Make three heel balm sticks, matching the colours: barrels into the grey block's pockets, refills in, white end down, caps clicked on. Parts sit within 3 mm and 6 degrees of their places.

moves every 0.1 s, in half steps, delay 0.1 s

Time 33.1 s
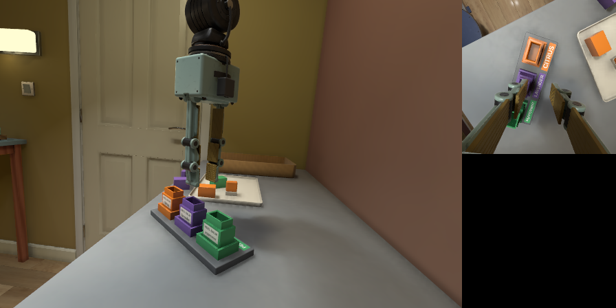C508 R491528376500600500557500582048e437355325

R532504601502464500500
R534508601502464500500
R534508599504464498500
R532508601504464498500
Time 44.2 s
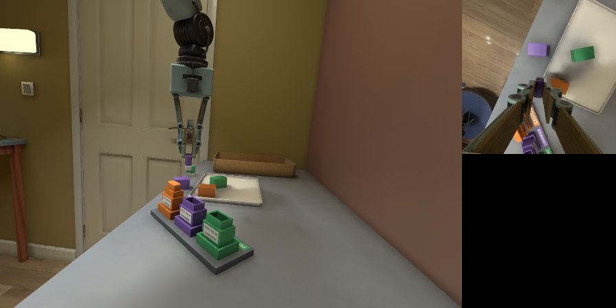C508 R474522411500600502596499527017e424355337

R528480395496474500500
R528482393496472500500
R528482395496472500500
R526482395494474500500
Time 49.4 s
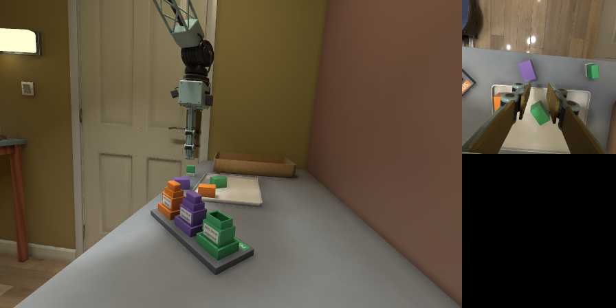C508 R469529450500600498510502600035e422382366

R482512608504476500500
R480514604504476500500
R482524592506478500500
R484534578506480500500
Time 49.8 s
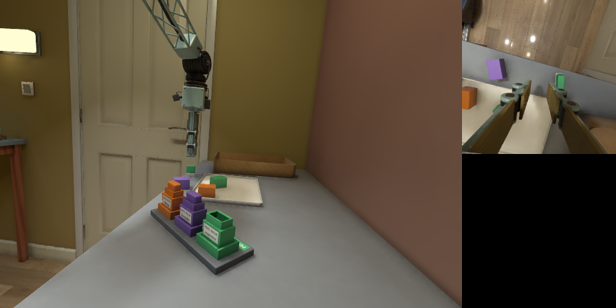C508 R465531470499600498494502600035e421394376

R493538548506488498500
R498536522504494498500
R500520504
hold
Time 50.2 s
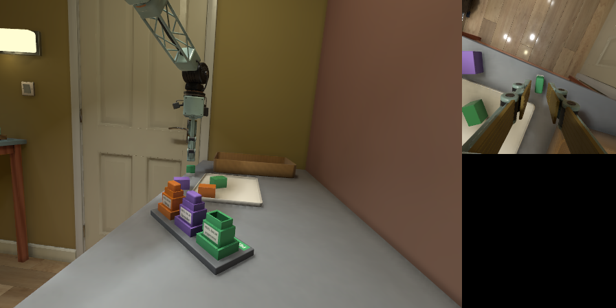C508 R463538481500600498484502599035e420406383

hold
R500500498502500500500
R500504500
R502510500
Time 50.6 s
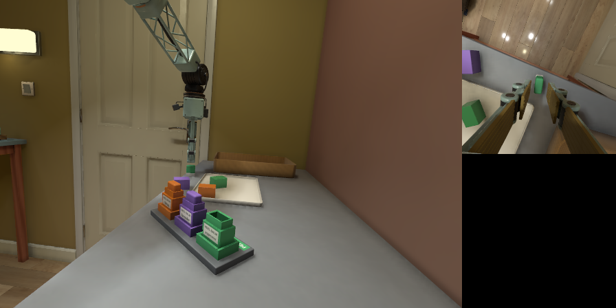C508 R463539481500600500483500599035e420405383

R502518498
R500524498
R500524500
R500520500
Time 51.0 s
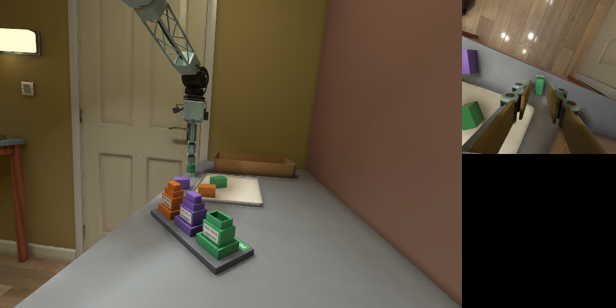C508 R463543481500600500483500599035e421407384

R500512500500500500474
R500506500
R500504500
hold
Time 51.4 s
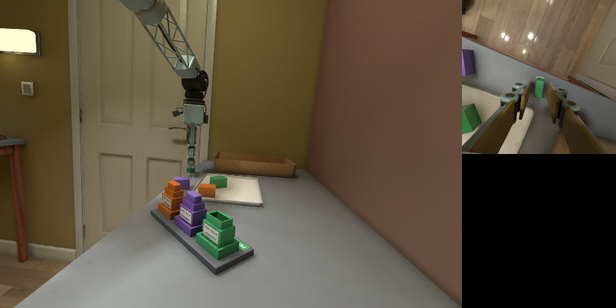C508 R464546481500600500483500599027e421408384

R500500500
hold
hold
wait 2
R500480498
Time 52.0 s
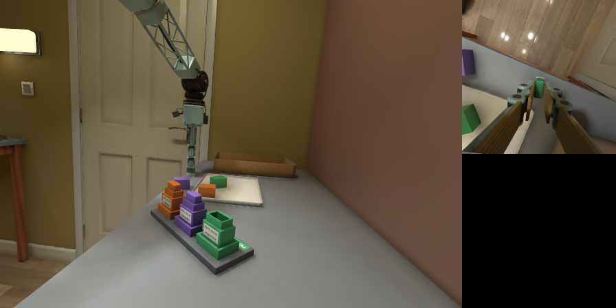C508 R464546481500600500483500599017e421408384

R502456494500504500500
R507434472500510500500
R513432448500516502500
R522438424500520502500
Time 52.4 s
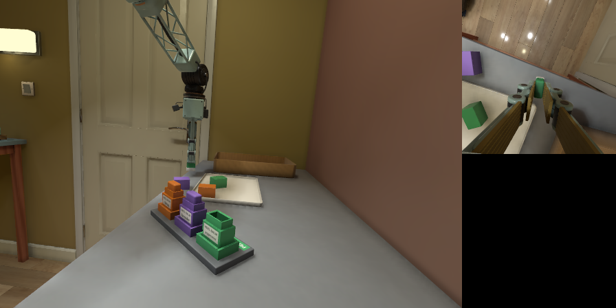C508 R464536477501600501488500599017e420397378

R528454411498520502500
R528472401496520502500
R528480397496522502500
R528484397496522502500
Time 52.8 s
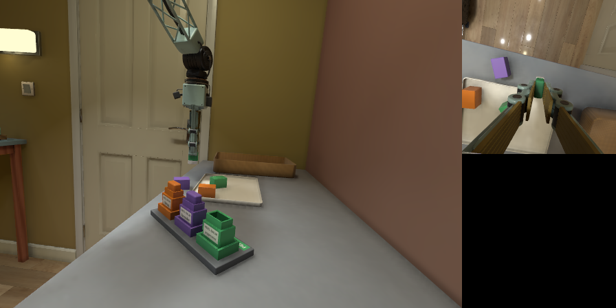C508 R470527458500600502504498600017e423380365

R530486397494520500500
R530488399494520500500
R530488399496520500500
R528488397496520502500
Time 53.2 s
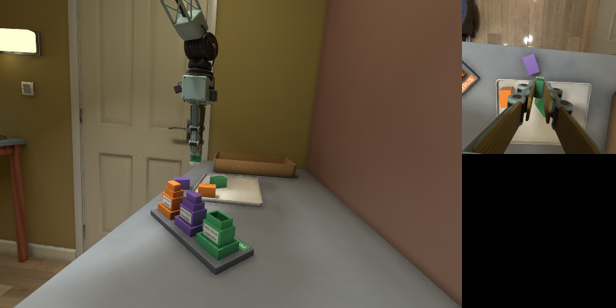C508 R476525436500600502519498598017e426369352

R528486397496520502500
R530486399496520500500
R528486399496520500500
R530486397496522500500
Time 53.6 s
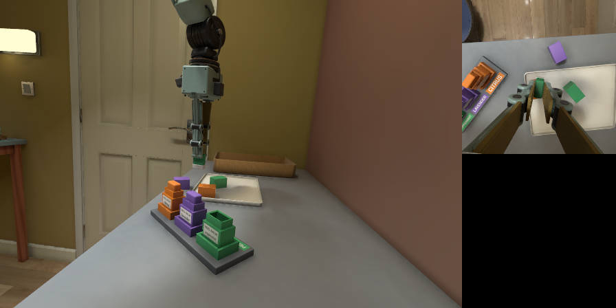C508 R482522414500600502534498594017e429359338

R530488397496522502500
R530488397496520502500
R530488399496520500500
R528488399496520500500
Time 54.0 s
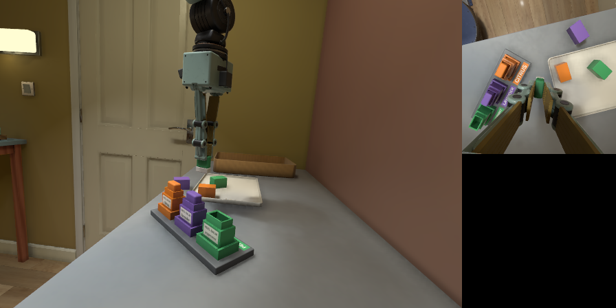C508 R488519392500600502548498588017e431352325

R528488399494520500500
R530488399496520500500
R530488399496520500500
R530488397496520500500
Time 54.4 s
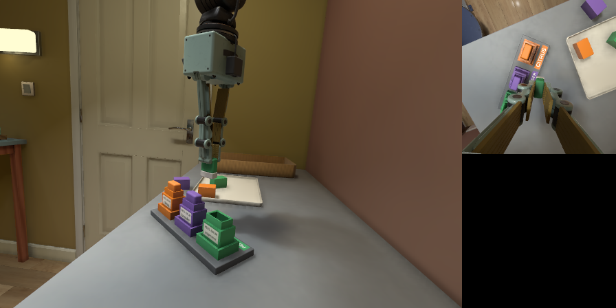C508 R493516370500600502561499579017e433346312

R528490399496522500500
R528504409496520500500
R524518423496516500500
R515528452496510500500
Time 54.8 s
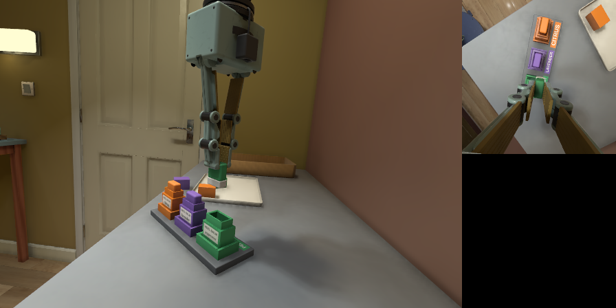C508 R499516349500600502572499569017e436343302

R506530480496506500500
R502520498
hold
hold
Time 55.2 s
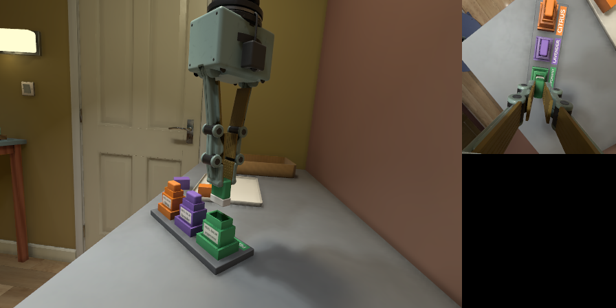C508 R500521345499600500575501567017e439345303

hold
R500512498
R500522498
R502528500
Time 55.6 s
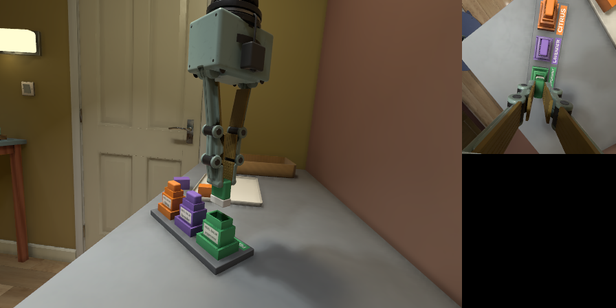C508 R500522345500600500575500567017e440346303

R500528500
R500530500
R500534500
R500534500
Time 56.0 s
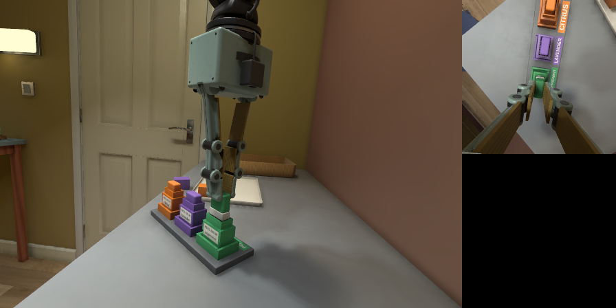C508 R501529345499600500575500567017e444349306

R500534500
R500528500
R500522500
R500512500
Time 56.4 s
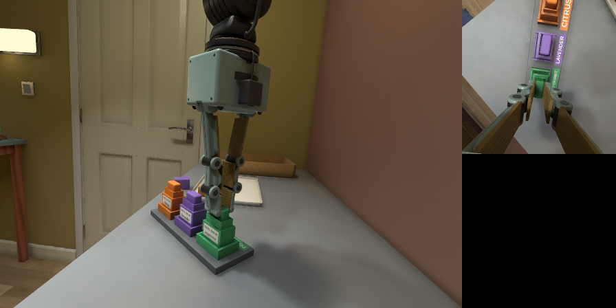C508 R501534345500600500575500567018e447352308

hold
hold
R500508500
R500504500500500500514
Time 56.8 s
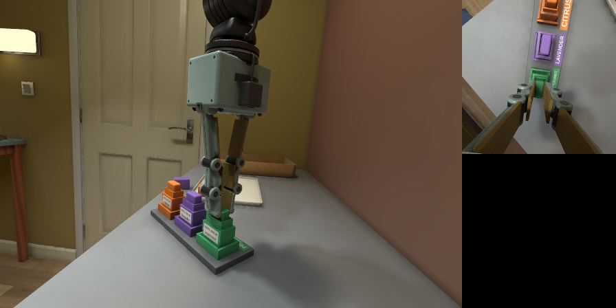C508 R501534345500600500575500567017e447352308

R500502500
hold
hold
hold
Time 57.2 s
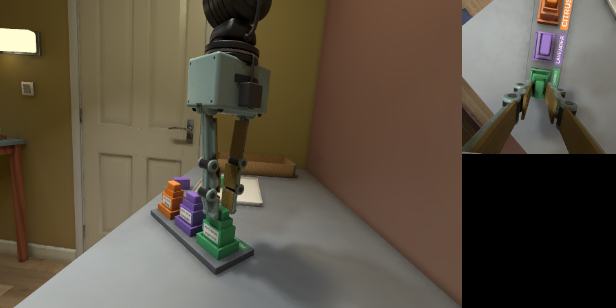C508 R501535345500600500575500567032e447352308

hold
R500496500
R500480502500498500500
R498460510500492500500
R493452538500482500500
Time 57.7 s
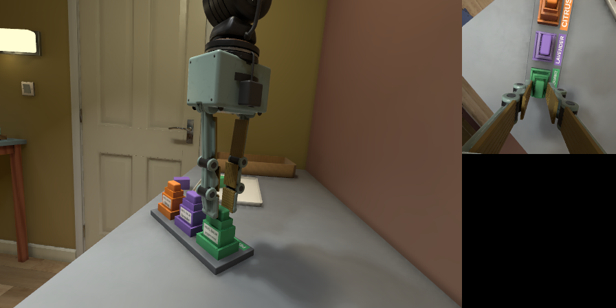C508 R501532345500600500574500568032e444350307

R486458570500474500500
R484478594500470500500
R482496604500468500520
R482508608500468500500
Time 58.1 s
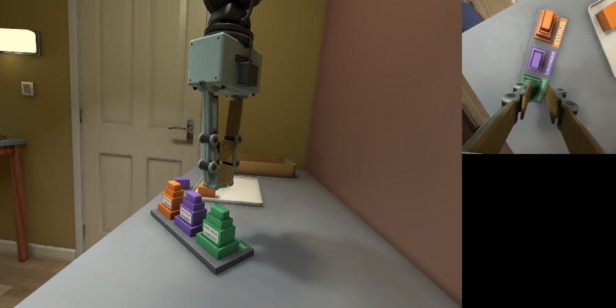C508 R498524360500600500560500580032e439350315

R482508608502468500500
R480508604504468500500
R482510606504468500500
R482512606504468500500
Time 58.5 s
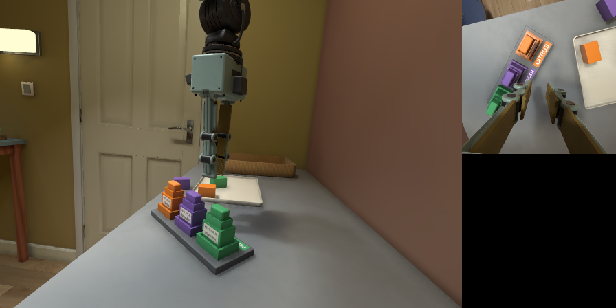C508 R495526380500600499541501591032e437355325

R482512604504468500500
R482518602504468500500
R482526600504468500500
R486542586504470500500
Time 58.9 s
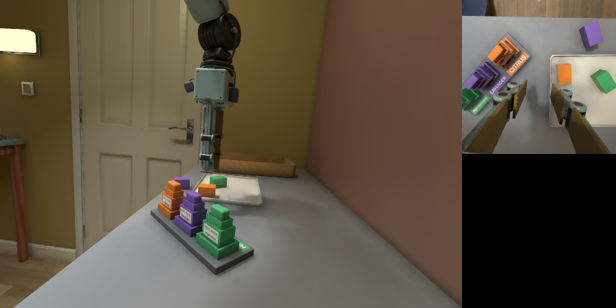C508 R491528403500600499519501598052e435363338

R489552566504474500500
R495548538504482500500
R498538516504490500500
R500520500
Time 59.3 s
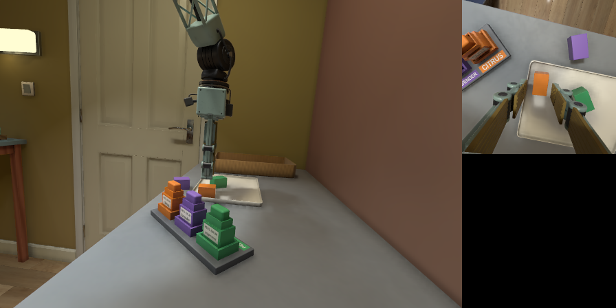C508 R488539418500600498499502600052e437374350

hold
R502500498
hold
hold
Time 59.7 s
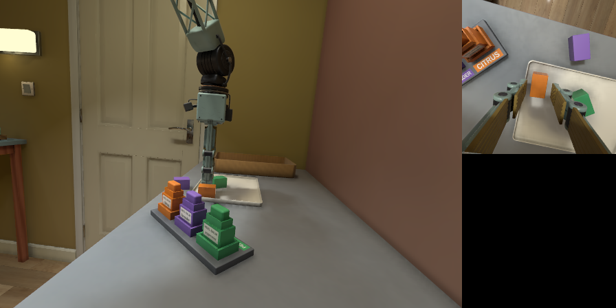C508 R488540417500600500498500600052e437374350

hold
R500512500
R500526500
R500534500
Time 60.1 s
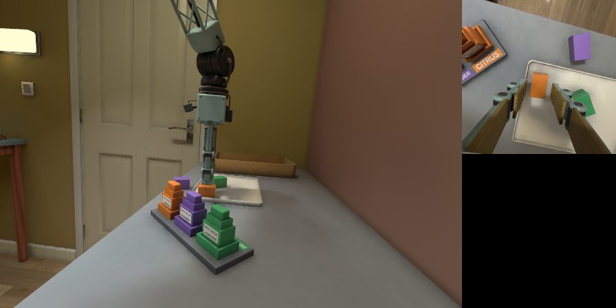C508 R488543417499600500498500600052e438376350

R500530500
R500522500
R500514500500500500472
R500508500
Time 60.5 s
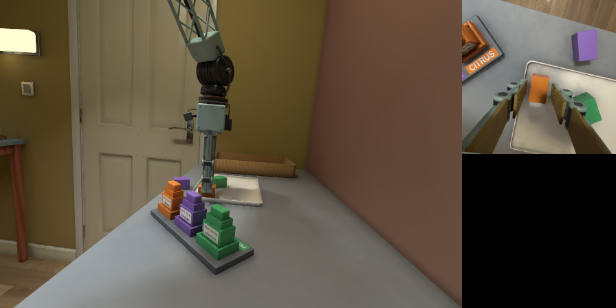C508 R488548417499600500498500600052e439378352

hold
hold
R500500500
hold
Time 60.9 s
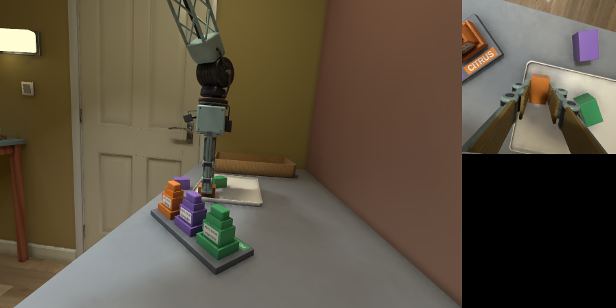C508 R488549417499600500498500600034e439379353

hold
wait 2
R500480498500504498500
R498458496500508498500
R494436486500520500500
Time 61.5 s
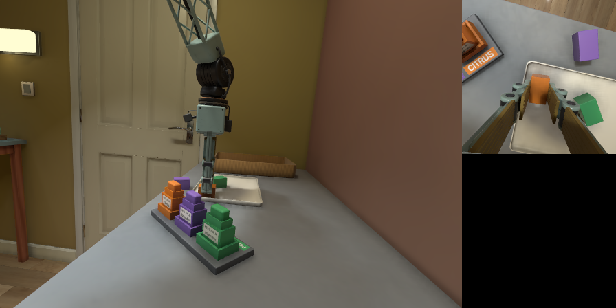C508 R488546417500600500500500600034e438376351

R489434474500530502500
R483436458500534502500
R479444448498536502500
R473454441498536502500
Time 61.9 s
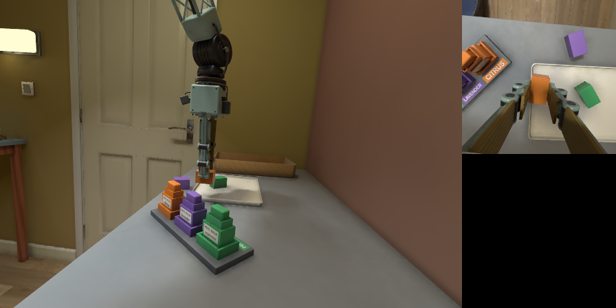C508 R485533410501600501522498598034e433364341

R471462437496536502500
R470466433496536502500
R472470431498536502500
R472470429498536502500
